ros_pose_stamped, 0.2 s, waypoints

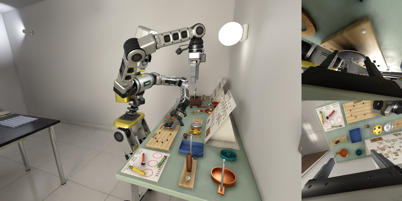R 467 -228 1221, 0 0 -100, 0 100 0, 110. L 264 37 840, -46 -48 -75, 71 -71 1, 80. Base. Camera 549 -974 1314, -38 89 -26, 92 38 -5
right_pose: {position: {x: 0.4669, y: -0.2276, z: 1.2214}, orientation: {x: 0.000, y: 1.000, z: 0.000, w: 0.000}}
right_gripper: {position: 0.1100}
left_pose: {position: {x: 0.2642, y: 0.0374, z: 0.8405}, orientation: {x: 0.864, y: 0.356, z: -0.327, w: 0.142}}
left_gripper: {position: 0.0799}
base: {forward: 0.0000, left: 0.0000, turn_left: 0.000}

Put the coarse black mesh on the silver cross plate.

left_pose: {position: {x: 0.2642, y: 0.0375, z: 0.8405}, orientation: {x: 0.865, y: 0.356, z: -0.323, w: 0.143}}
left_gripper: {position: 0.0929}
base: {forward: -0.0003, left: 0.0000, turn_left: 0.000}
